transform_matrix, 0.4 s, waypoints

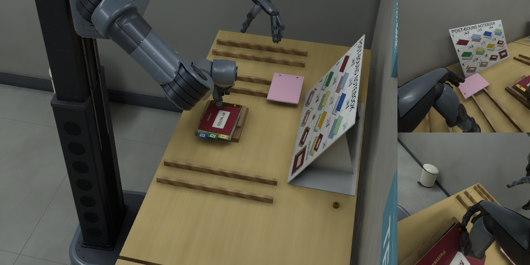R 328 56 45, 0 -1 -100, -17 99 -1, 4, tips 16 32 107, 25 59 108, 6 45 63, -14 42 57. L 436 298 158, -17 -45 -88, -96 27 5, 96, tips 17 12 122, 29 -105 124, 6 -107 125, -18 -107 121. Base. Camera 551 -1443 1288, -14 73 -67, 98 17 -2
right matrix: -0.986 -0.165 0.000 0.328 -0.165 0.986 -0.008 0.056 0.002 -0.008 -1.000 0.045; gripper: 0.004; thumb: 0.016 0.032 0.107; index: 0.025 0.059 0.108; middle: 0.006 0.045 0.063; ring: -0.014 0.042 0.057
left matrix: -0.211 -0.962 -0.173 0.436 -0.853 0.268 -0.449 0.298 0.478 0.053 -0.877 0.158; gripper: 0.096; thumb: 0.017 0.012 0.122; index: 0.029 -0.105 0.124; middle: 0.006 -0.107 0.125; ring: -0.018 -0.107 0.121
base: 0.000 0.000 0.000

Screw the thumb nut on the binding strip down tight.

right matrix: -0.863 0.505 0.004 0.327 0.505 0.863 -0.009 0.054 -0.008 -0.006 -1.000 0.044; gripper: 0.000; thumb: 0.019 0.040 0.103; index: 0.024 0.051 0.104; middle: 0.006 0.045 0.064; ring: -0.013 0.043 0.056
left matrix: -0.211 -0.962 -0.173 0.436 -0.855 0.268 -0.443 0.299 0.473 0.055 -0.879 0.158; thumb: 0.017 0.013 0.122; middle: 0.006 -0.107 0.124
